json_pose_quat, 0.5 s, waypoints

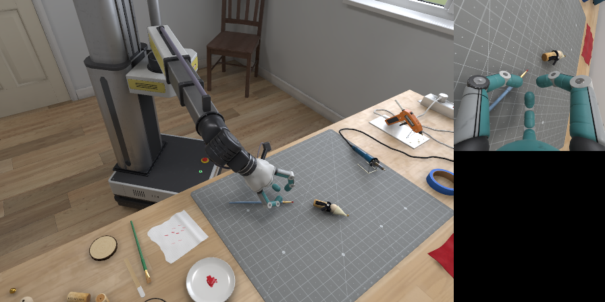R 637 -591 800, 69 16 -70, 53 -77 36, 26, tips 0 -21 133, 18 11 133, -18 11 133. Camera 582 -1155 1437, -15 74 -66, 98 21 2
{"arm": {"position": [0.637, -0.591, 0.800], "rotation": [0.058, 0.860, 0.336, 0.380], "gripper": 0.026, "thumb": [0.000, -0.021, 0.133], "index": [0.018, 0.011, 0.133], "middle": [-0.018, 0.011, 0.133]}}

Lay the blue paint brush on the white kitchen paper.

{"arm": {"position": [0.637, -0.591, 0.788], "thumb": [0.000, -0.021, 0.132]}}
